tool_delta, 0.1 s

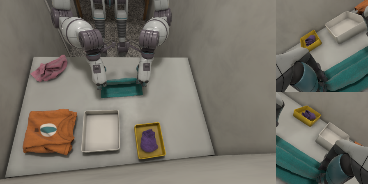R -101 746 391, 1 99 11, 15 11 -98, 0, tips 21 45 154, 29 65 155, 6 63 155. L 106 744 417, -5 99 10, -14 -10 98, 0, tips 20 -43 154, 31 -62 155, 6 -61 154. Base. Camera 822, 12 90 42, 99 -13 0

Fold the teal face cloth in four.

R500501502501500500500t504530488i500481492m501490495 L500499502499500500500t505470488i497520491m501508496 B500500500
